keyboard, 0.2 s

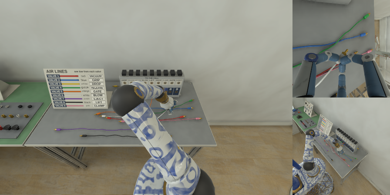R 181 679 510, 47 86 21, 73 -24 -64, 7, tips 0 -14 133, 6 3 127, -10 9 132. Base. Head 0 48. Camera 1594, 0 74 67, 100 0 0

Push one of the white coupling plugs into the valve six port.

> a13 r9 w4 i1 q11 x7 thumb 0 1 -1 middle 1 -2 -1
